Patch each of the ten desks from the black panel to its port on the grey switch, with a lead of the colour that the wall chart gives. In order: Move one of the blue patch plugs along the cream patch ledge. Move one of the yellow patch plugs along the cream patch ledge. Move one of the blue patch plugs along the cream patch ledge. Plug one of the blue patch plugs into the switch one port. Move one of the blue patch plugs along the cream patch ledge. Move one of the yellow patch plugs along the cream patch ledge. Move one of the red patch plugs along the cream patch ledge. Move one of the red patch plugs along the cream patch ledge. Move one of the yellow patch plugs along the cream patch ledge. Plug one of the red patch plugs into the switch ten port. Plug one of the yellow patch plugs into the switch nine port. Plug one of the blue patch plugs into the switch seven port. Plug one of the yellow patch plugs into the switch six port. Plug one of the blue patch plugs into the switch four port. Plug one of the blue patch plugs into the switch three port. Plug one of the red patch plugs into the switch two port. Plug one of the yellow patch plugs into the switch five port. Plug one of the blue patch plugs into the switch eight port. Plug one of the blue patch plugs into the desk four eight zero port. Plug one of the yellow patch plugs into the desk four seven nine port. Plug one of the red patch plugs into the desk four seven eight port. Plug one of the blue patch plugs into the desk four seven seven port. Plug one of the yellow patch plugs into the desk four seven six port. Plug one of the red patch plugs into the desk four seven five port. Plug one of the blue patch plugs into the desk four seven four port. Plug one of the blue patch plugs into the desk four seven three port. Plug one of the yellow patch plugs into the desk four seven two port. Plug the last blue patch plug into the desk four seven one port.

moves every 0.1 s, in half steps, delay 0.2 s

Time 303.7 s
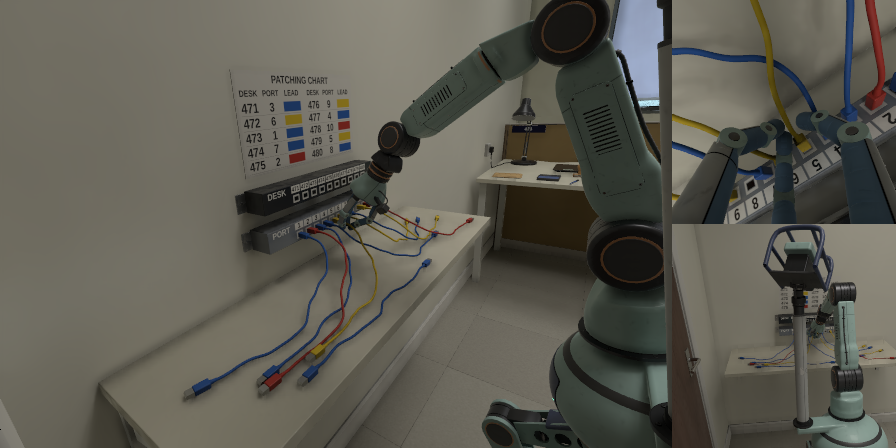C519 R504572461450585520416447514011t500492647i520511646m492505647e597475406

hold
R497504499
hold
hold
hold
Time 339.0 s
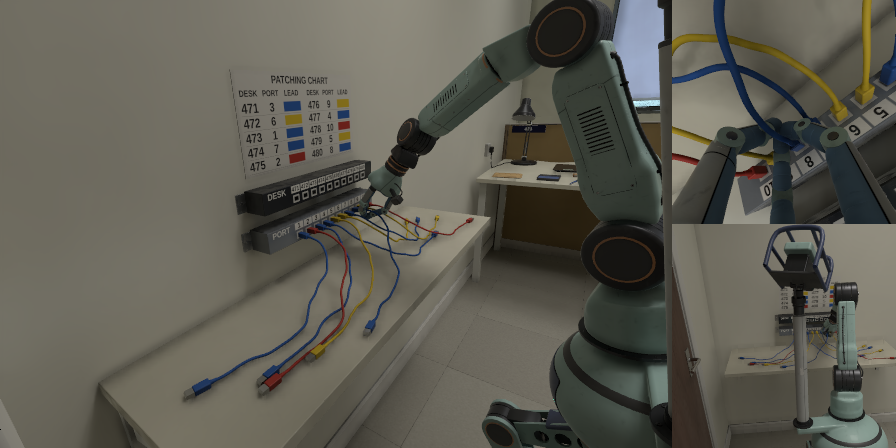C519 R516571480448582523419444518000t500489647i504501642m493501647e598476409

R492498506
R494500505
R494502507
R494504507
R493504510
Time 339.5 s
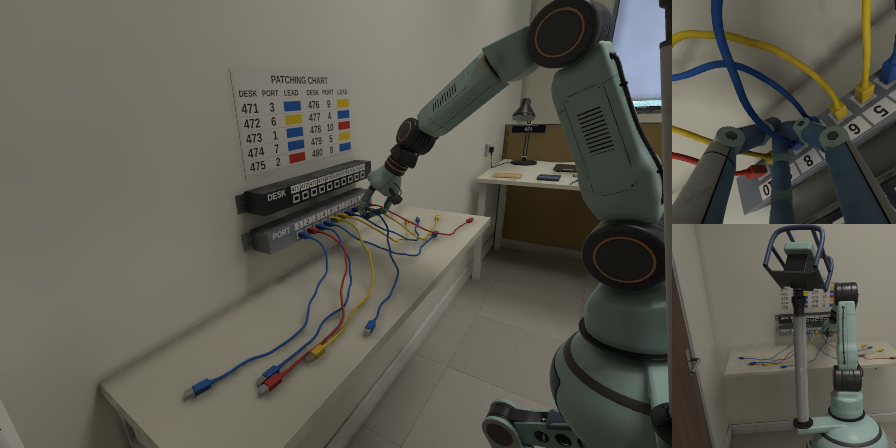C519 R516571480448582523419444518000t500489648i505500642m494499646e598476409

R492504510
hold
R491502509
R489500509
hold
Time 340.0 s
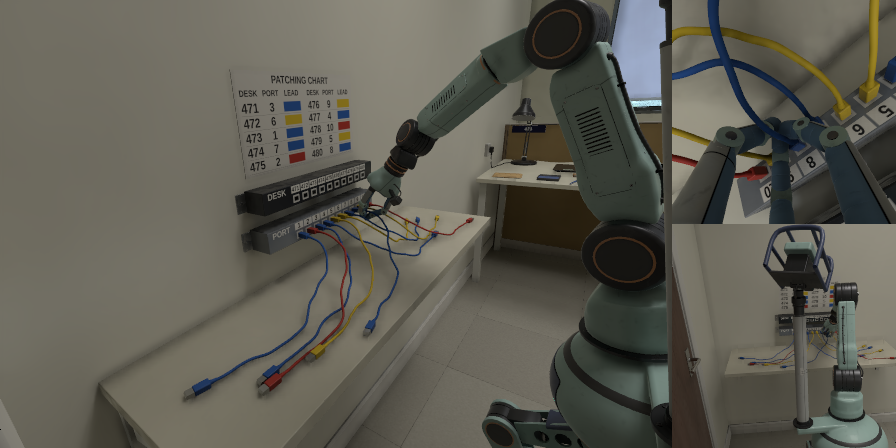C519 R515572481448582523419444518000t500488648i505500642m494499646e597476410

R490500507
hold
hold
hold
R488500508
hold
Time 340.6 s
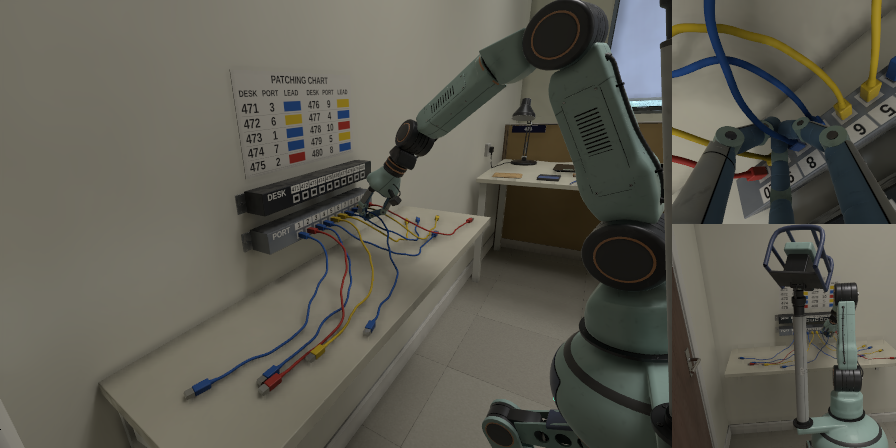C519 R515572482448582524419444518000t500488648i505499642m494498645e597477411

R488498508502498499500
hold
hold
hold
hold
